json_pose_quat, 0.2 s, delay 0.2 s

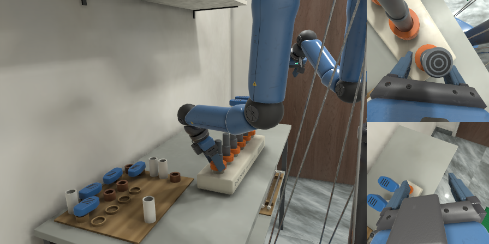R 489 -398 370, 65 -29 -71, -40 -91 0, 94. L 382 134 101, -12 -44 -89, -96 28 0, 70. Base. Camera -384 794 542, 80 -54 -27, -57 -82 -5
{"right": {"position": [0.489, -0.398, 0.370], "rotation": [0.079, 0.904, -0.190, 0.374], "gripper": 0.094}, "left": {"position": [0.382, 0.134, 0.101], "rotation": [0.186, 0.585, -0.777, 0.141], "gripper": 0.070}, "base": [0.000, 0.000, 0.000]}

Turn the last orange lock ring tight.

{"left": {"position": [0.375, 0.131, 0.101], "rotation": [0.109, 0.860, -0.453, 0.206]}}
